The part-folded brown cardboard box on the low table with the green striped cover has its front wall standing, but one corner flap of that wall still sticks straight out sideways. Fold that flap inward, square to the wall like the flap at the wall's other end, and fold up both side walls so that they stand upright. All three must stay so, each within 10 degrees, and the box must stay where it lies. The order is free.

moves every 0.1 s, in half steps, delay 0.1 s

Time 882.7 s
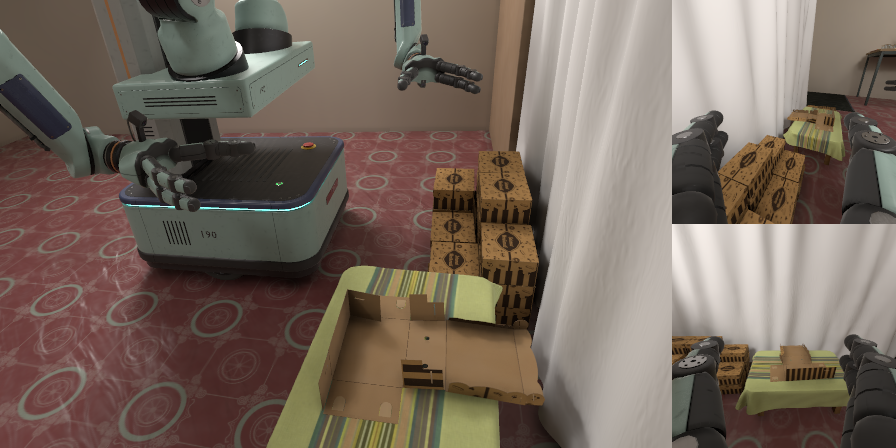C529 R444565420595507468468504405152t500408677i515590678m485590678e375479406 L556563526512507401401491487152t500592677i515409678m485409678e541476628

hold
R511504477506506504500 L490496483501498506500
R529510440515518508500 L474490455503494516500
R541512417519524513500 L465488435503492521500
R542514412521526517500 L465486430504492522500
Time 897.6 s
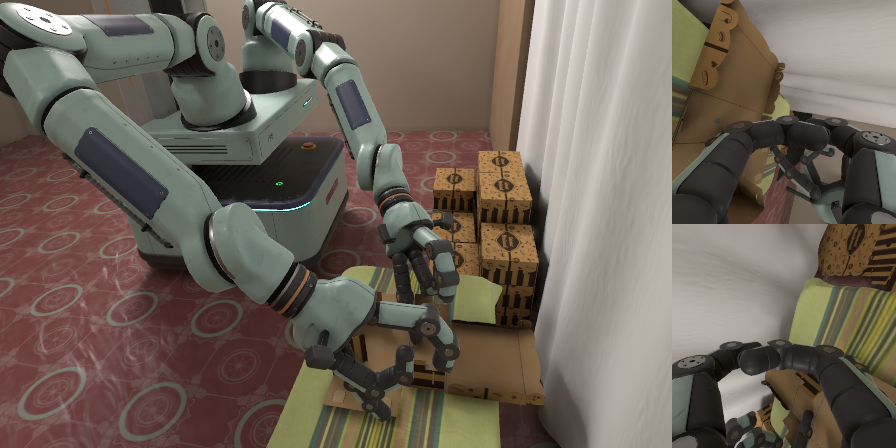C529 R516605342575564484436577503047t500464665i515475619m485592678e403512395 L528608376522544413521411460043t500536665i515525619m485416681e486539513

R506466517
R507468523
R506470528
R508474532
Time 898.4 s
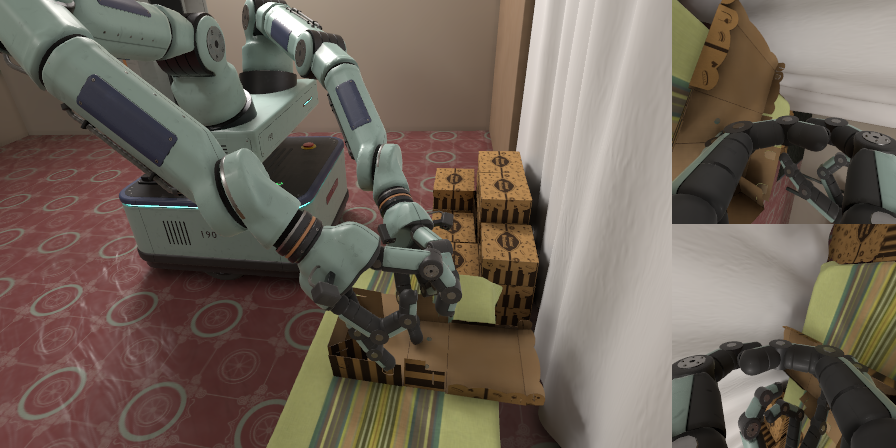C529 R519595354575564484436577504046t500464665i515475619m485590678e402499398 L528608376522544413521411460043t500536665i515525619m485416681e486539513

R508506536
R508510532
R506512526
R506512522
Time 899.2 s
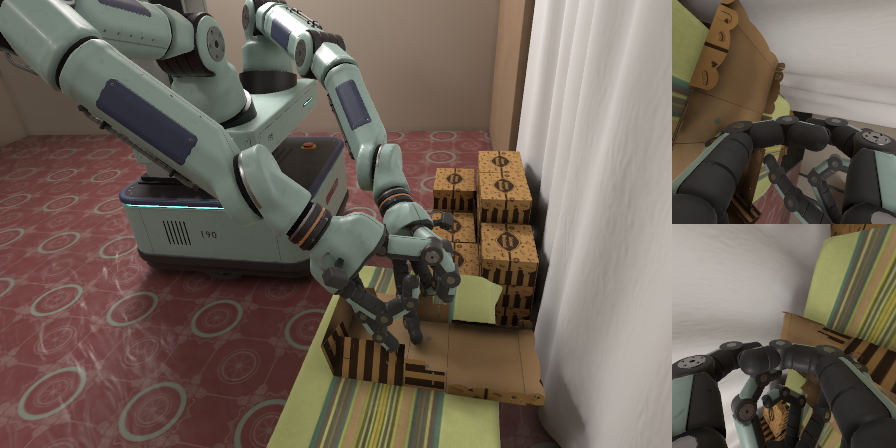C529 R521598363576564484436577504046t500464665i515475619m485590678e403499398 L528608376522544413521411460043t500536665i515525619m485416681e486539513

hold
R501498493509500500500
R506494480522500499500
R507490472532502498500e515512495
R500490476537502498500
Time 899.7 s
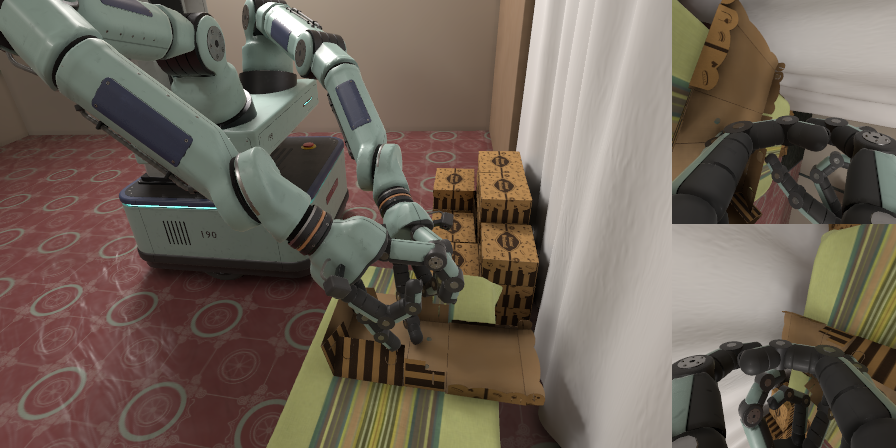C529 R522597360576565493437576515046t500464665i515475619m485590678e405500397 L528608376522544413521411460043t500536665i515525619m485416681e486539513

R486490484535502499500
R471488494530502499500
R454488510522500499500
R440488528511500499500
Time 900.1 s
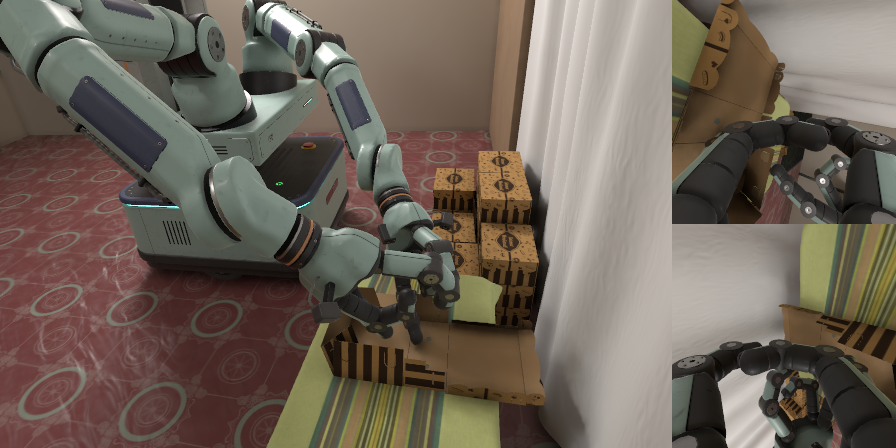C529 R516594359576564506437571532046t500464665i515475619m485590678e403501398 L528608376522544413521411460043t500536665i515525619m485416681e486539512

R439496544
R446510554
R463526544
R488534521
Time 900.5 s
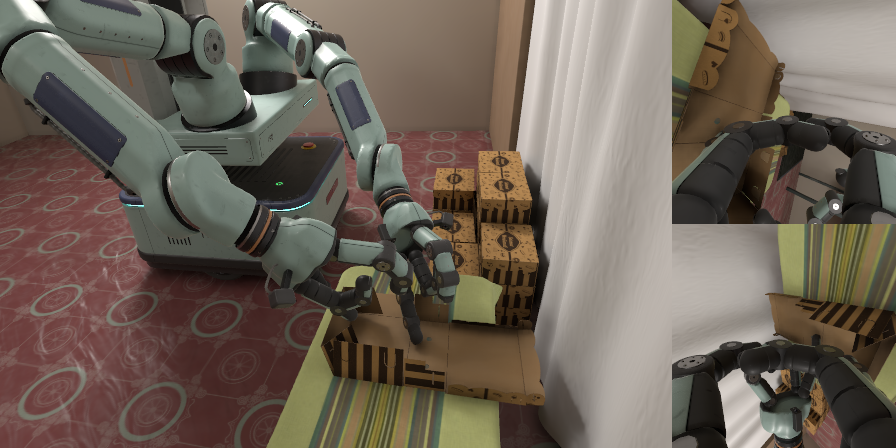C529 R505596368576564506438571533046t500464665i515475619m485590678e391498401 L528608376522544413521411460043t500536665i515525619m485416681e486539512

R503530492
R502518466e508530489
R500506453
R507500455
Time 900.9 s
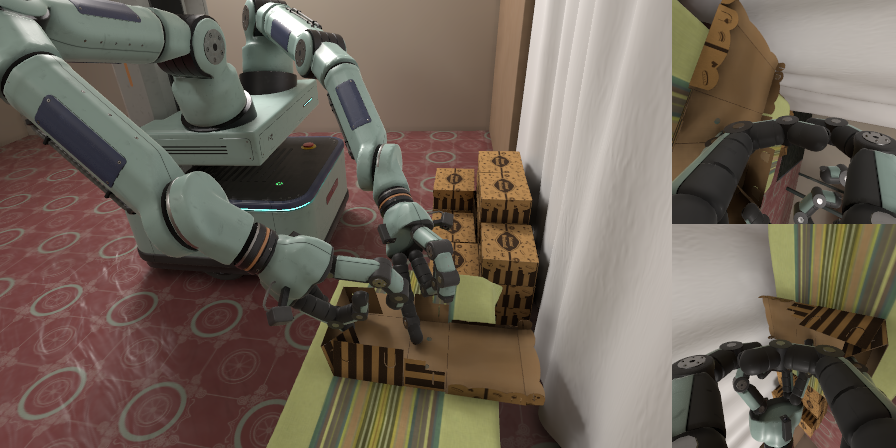C529 R505600363576564507438571533046t500464665i515475619m485590678e393504399 L528608376522544413521411460043t500536665i515525619m485416681e486539512

R512496464
R507498472
R518498487 L497494504
R540500505 L493470510500504500500
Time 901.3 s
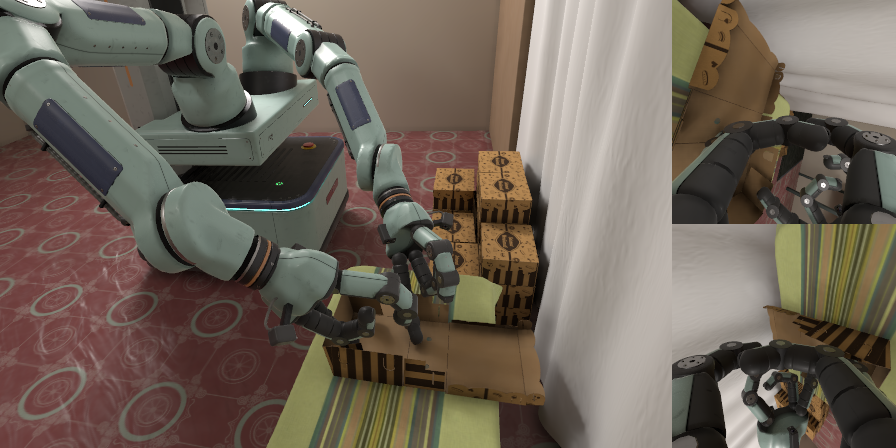C529 R508600357576564507437571533046t500464665i515475619m485590678e397505398 L528608377522544413521411460043t500536665i515525619m485415680e486537512

R557500518 L490448516500506500500
R561504511 L489446527
R561510498 L486458540500502500500
R558516493 L490466549
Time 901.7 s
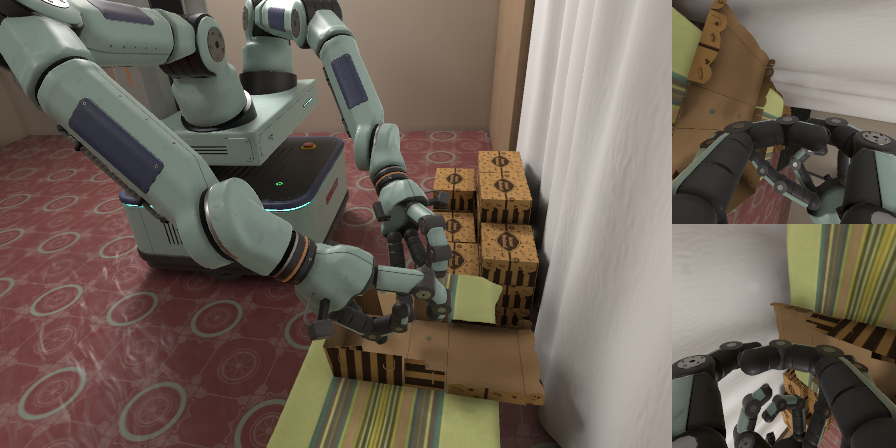C529 R520601359576564507437571533046t500464665i515475619m485590678e407507396 L525598382520544412520411460046t500536665i515525619m485410678e485517511

R552534493 L497478563
R543554493 L501490577
R529556495 L511508579
R511538499e505540496 L520522575502500499500
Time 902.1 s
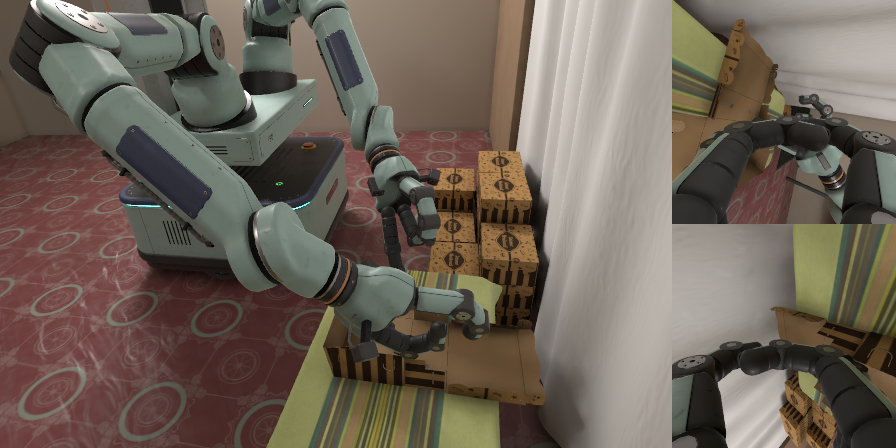C529 R530611358576564508437570533046t500464665i515475619m485590678e416515394 L525595397520544412519411460046t500536665i515525619m485410678e484501514

R500520500e496524497 L519532551512500497500
L513534523524500491500
L504536498532500487500
L498536486533500487500
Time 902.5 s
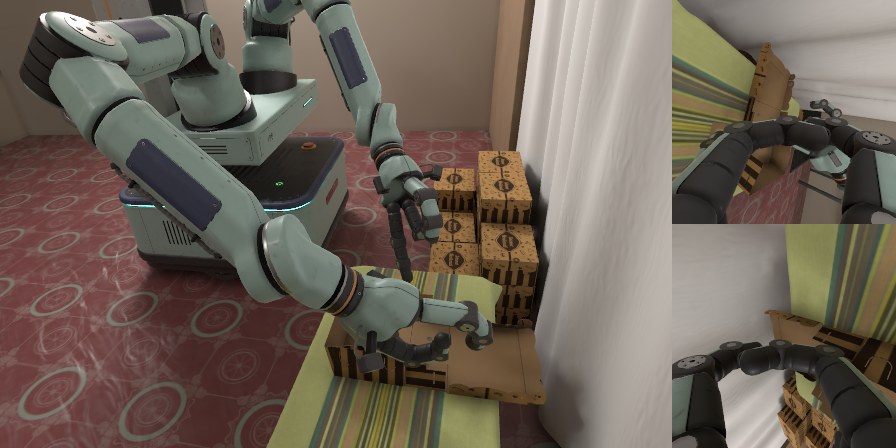C529 R529612358575565508436569534045t500464665i515475619m485587679e416517394 L528603404523555419514416447046t500536665i515525619m485410678e483500514

L499530487523498492500
L497526495
L499520498e484518490
L500512496e484516490
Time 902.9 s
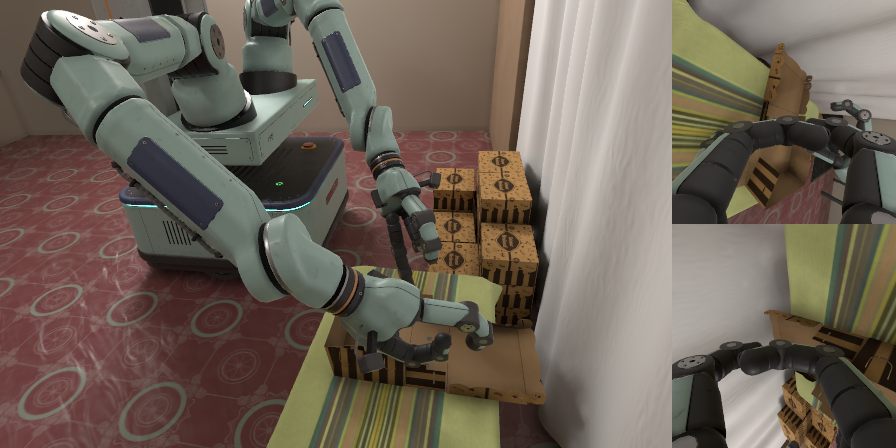C529 R530612358575566508436569534044t500464665i515475619m485587679e417516394 L528608402525562425512422439046t500536665i515525619m485410678e480505511

L498506492e488512493
L497506488
L495504485
L495504485
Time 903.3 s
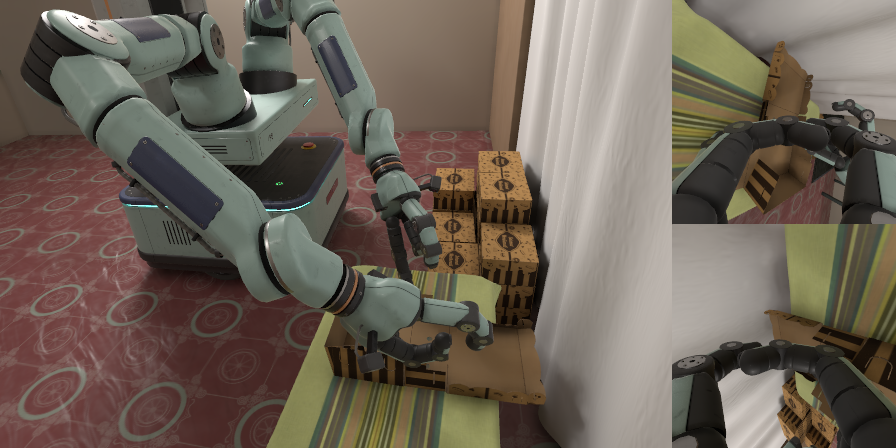C529 R530612358575566508436569534044t500464665i515475619m485587679e417516394 L528609400525562426512422438046t500536665i515525619m485410678e479506511

L495500489
L497494493
L497488495
R503508501 L499480494
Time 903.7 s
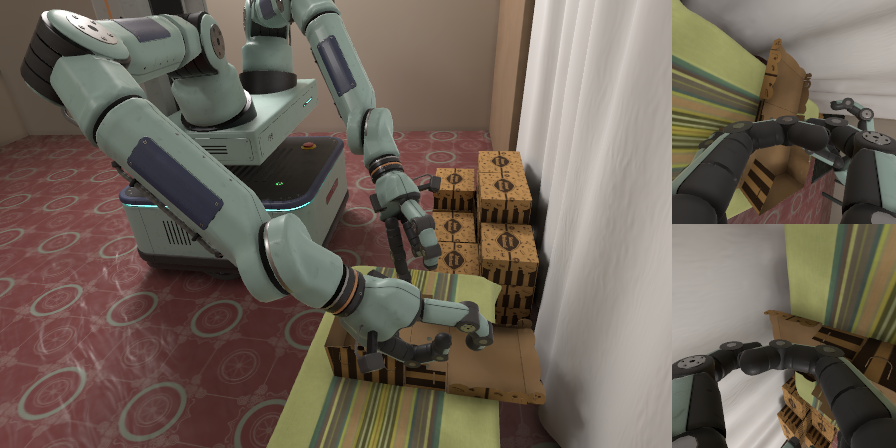C529 R530612358575566508436569534044t500464665i515475619m485587679e417516394 L527607399525562426512422439047t500536665i515525619m485408677e479506511

L498472490
L497466488
L496466482
R500508500 L495468476
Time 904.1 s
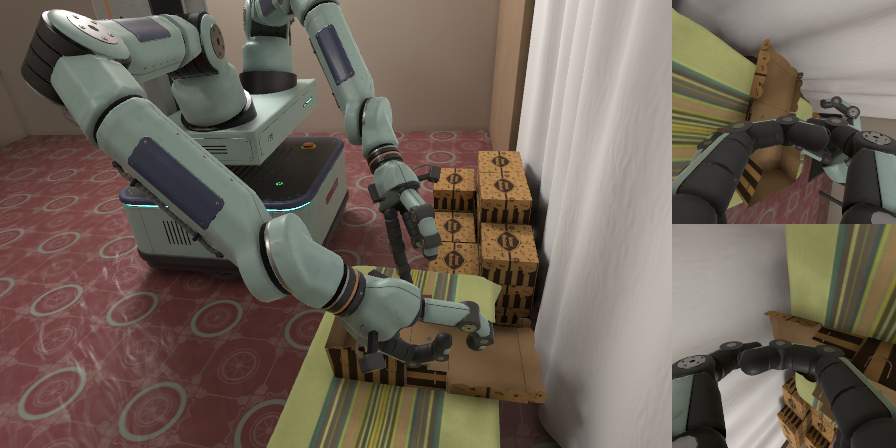C529 R530612358575566508436569534044t500464665i515475619m485587679e417516394 L526601397525562426512422439048t500536665i515525619m485406677e480503512

L493472470
L490476465
L491484462
L490490460
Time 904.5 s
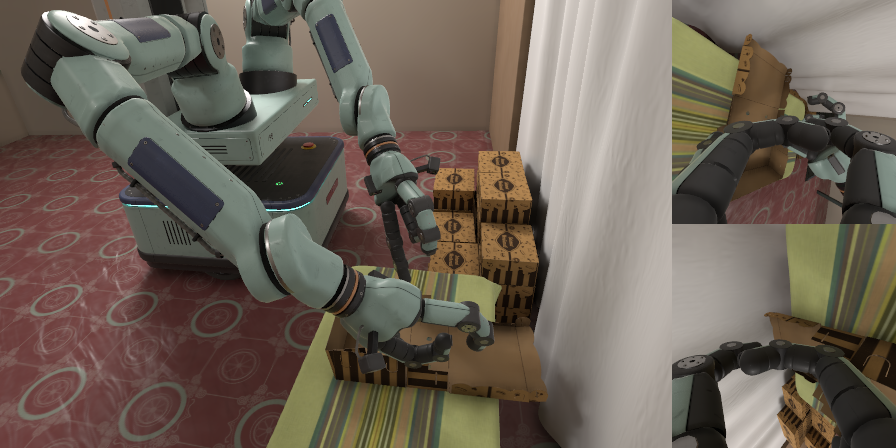C529 R530612358575565508436569534044t500464665i515475619m485586680e417517394 L524595390525562426512422438047t500536665i515525619m485407677e482504512

L490500460
L491506462
L492512464
L493514466
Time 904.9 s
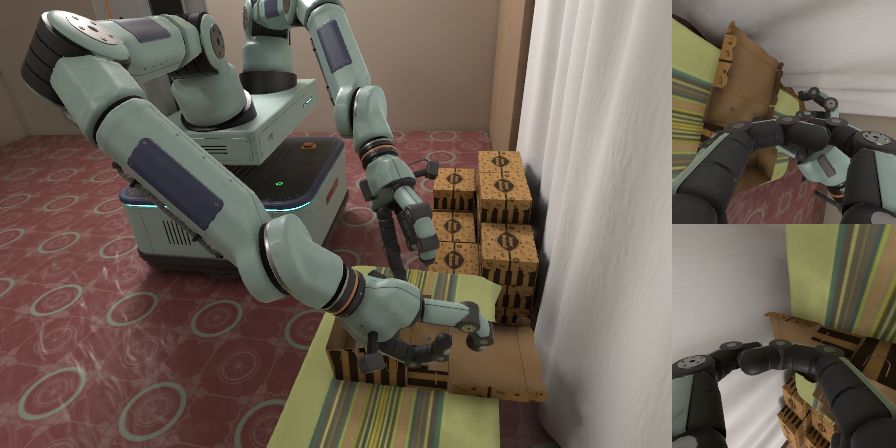C529 R530612358575565508436569534044t500464665i515475619m485586680e417517394 L522595382525562426512422439046t500536665i515525619m485411678e483514511

L494516474
L498512481
L499508489
hold
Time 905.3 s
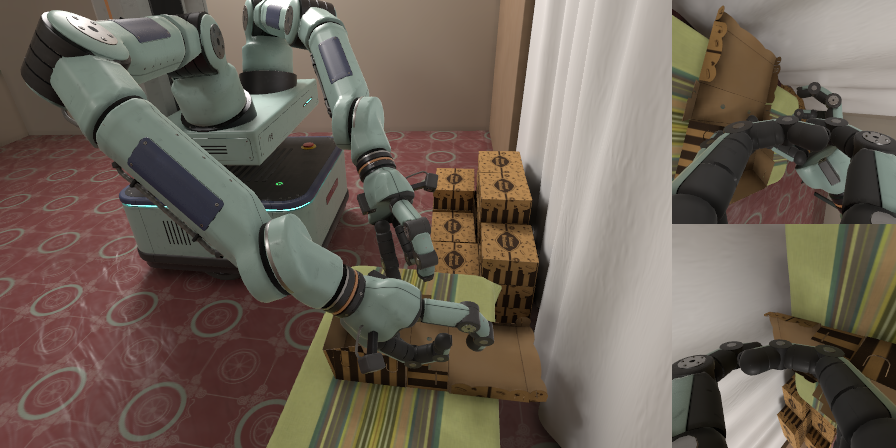C529 R530612358575565508436569534044t500464665i515475619m485586680e417517394 L522597378525562426512422439046t500536665i515525619m485410678e483524510

hold
L514496507494494511500
L528492513491490522500
L534492517489488527500
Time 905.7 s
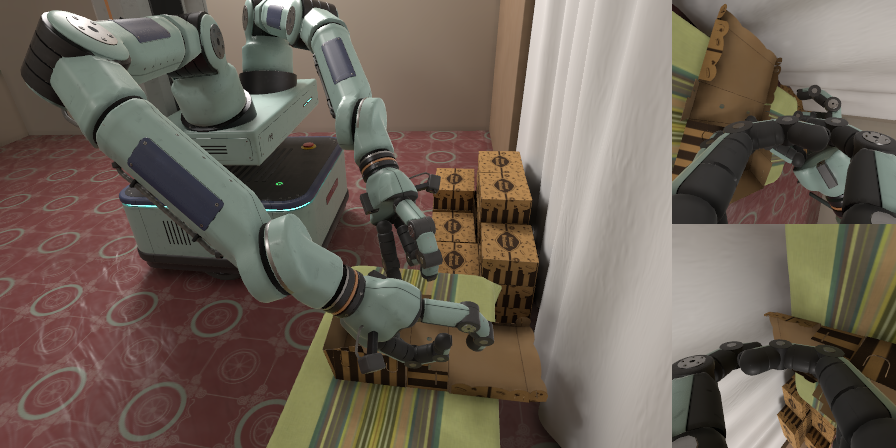C529 R530612358575565508436569534044t500464665i515475619m485586680e417517394 L524597379524561424520421442046t500536665i515525619m485410678e486522511

L526492517487488528500e550486523
L515494517488486530500
L502492514489488527500
L481492511490490525500
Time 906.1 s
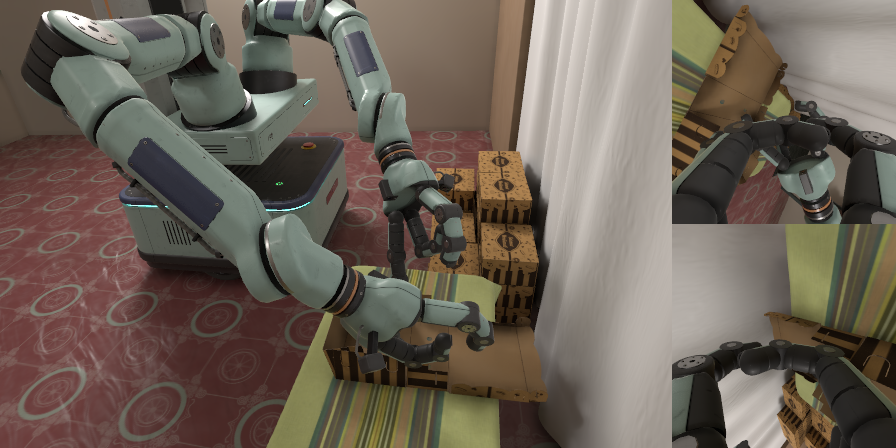C529 R530612358575565508436569534044t500464665i515475619m485586680e417517394 L528595382519558421542422453046t500536665i515525619m485410678e494518516

L462490509491492519500
L442490503
L431492495499498503500
L430504482
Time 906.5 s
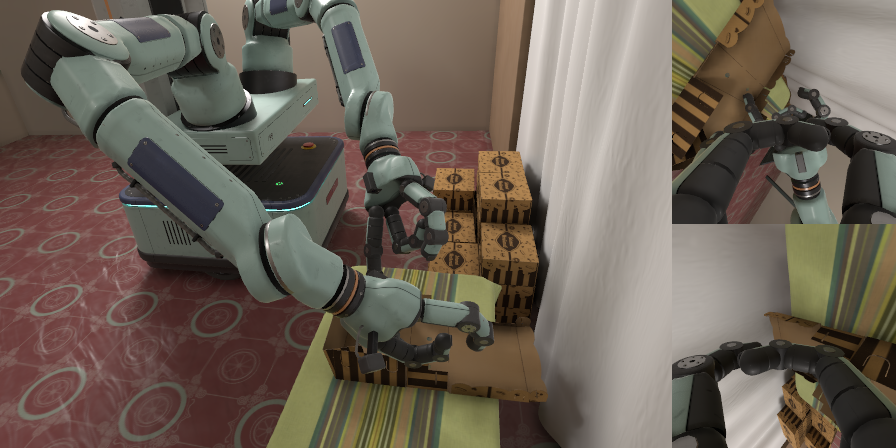C529 R530612358575565508436569534044t500464665i515475619m485586680e417517394 L516593383516556419551425458046t500536665i515525619m485410678e486508513

L440518475
L467532482
L495534494
L514526511
